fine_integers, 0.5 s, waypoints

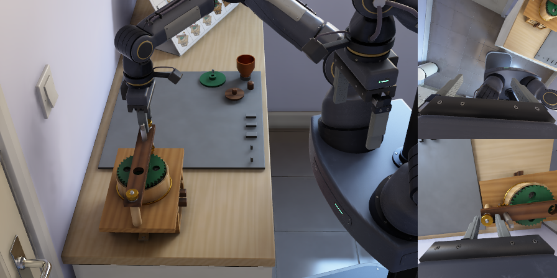R 556 -254 189, 0 -1 -100, 34 94 -2, 34. L 267 219 493, 0 0 -100, 0 -100 0, 110. Base. Camera 653 864 1070, -17 -74 -65, -97 25 -4
55643,-25361,18871,-5355,-30939,237,3437,26748,21949,49298,31413,-10,-20,11000,0,0,0

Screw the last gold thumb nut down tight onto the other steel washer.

55664,-25359,18850,-5381,-30914,247,37,26768,21932,49295,31412,-10,-6,11000,-12,-5,1
